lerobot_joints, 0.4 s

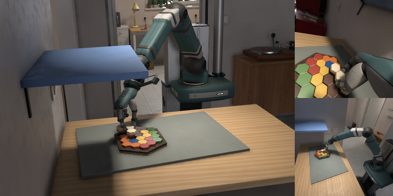R joints 41 32 92 18 19, 569 -410 64, 18 11 -98, 56 -83 1, 14, tips 15 26 124, 16 66 126, 7 45 63. Torso joints 564. Base. Camera 1664 -515 531, -94 15 -31, 17 98 -4
{"j1.pos": 41.1, "j2.pos": 31.7, "j3.pos": 91.7, "j4.pos": 17.5, "j5.pos": 19.1, "grip.pos": 15, "thumb_x.pos": 15.3, "thumb_y.pos": 26.0, "thumb_z.pos": 124.4, "index_x.pos": 16.4, "index_y.pos": 66.0, "index_z.pos": 125.7, "middle_x.pos": 6.9, "middle_y.pos": 45.0, "middle_z.pos": 62.5, "t1.pos": 563.6, "forward.pos": 0.0, "left.pos": 0.0, "turn_left.pos": 0.0}

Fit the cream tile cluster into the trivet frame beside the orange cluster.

{"j1.pos": 41.1, "j2.pos": 31.6, "j3.pos": 92.2, "j4.pos": 17.4, "j5.pos": 19.1, "grip.pos": 0, "thumb_x.pos": 17.1, "thumb_y.pos": 44.7, "thumb_z.pos": 119.3, "index_x.pos": 18.3, "index_y.pos": 47.5, "index_z.pos": 119.7, "middle_x.pos": 6.9, "middle_y.pos": 45.0, "middle_z.pos": 62.4, "t1.pos": 563.6, "forward.pos": 0.0, "left.pos": 0.0, "turn_left.pos": 0.0}
